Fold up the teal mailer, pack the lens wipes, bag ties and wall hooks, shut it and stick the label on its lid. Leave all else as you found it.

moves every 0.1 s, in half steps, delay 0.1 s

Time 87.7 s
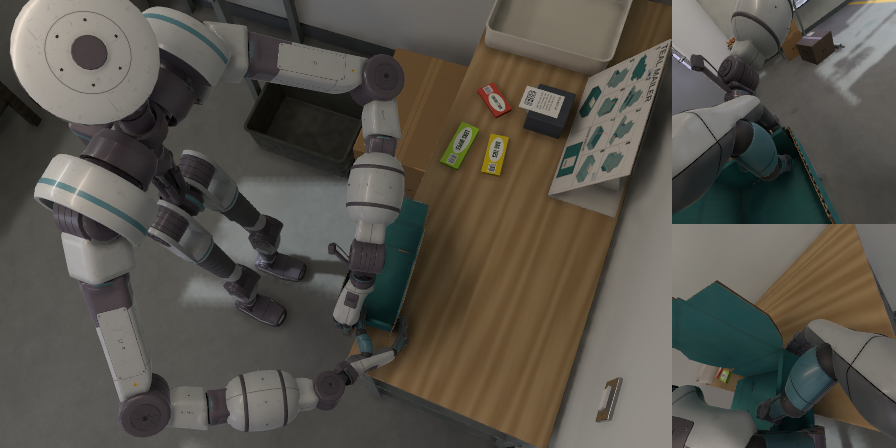C569 R482928340512520597591536481095t535498652i529613654m506612654e344871280 L458932343498600500536500593012t521458652i530425654m506426654e484848475

Rt473513500m499500500
Rt471514500
R497514500t469515499
R497504500t468517499
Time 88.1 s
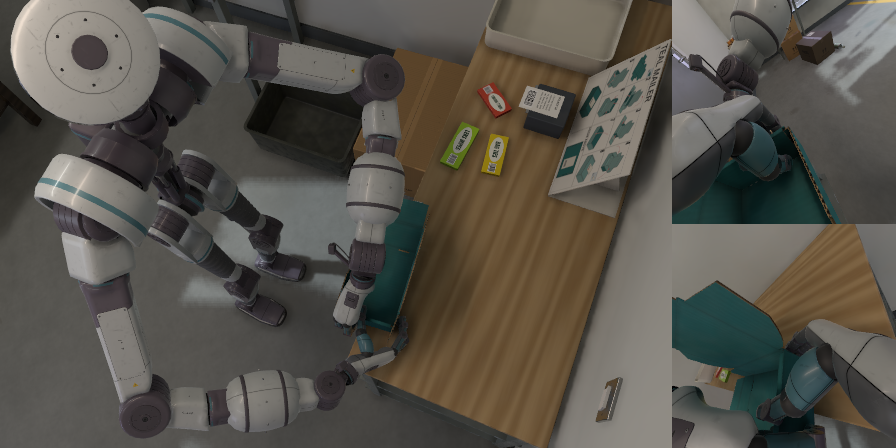C569 R482927340512520597591537481095t534497653i529613654m506613654e344870279 L458932343498600500536500593012t520458652i530425654m506426654e484848475

R497500500t470517499
R499504498t469518497
R499514498m501498500
R499526498t473516496 Lt505482494
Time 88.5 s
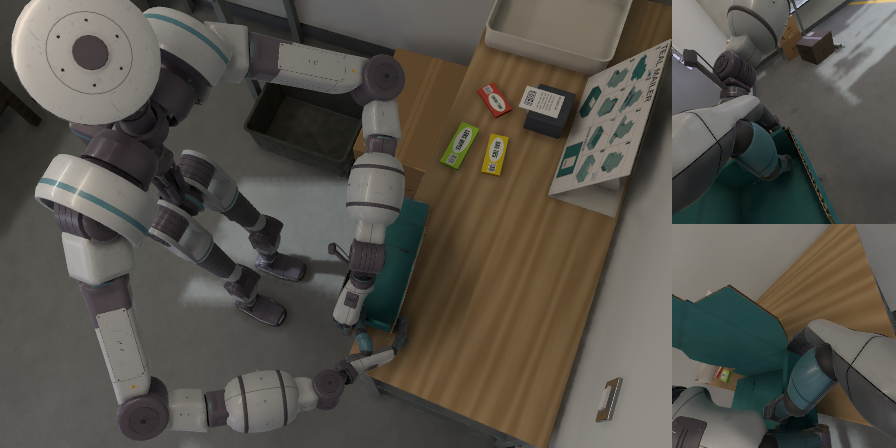C569 R482925340512521597591537481091t523502653i529613654m505614654e344869278 L458932343498600500536500593012t520458652i530425654m506425654e484848475

R499536498
R496542498
R495544496t472518497
hold
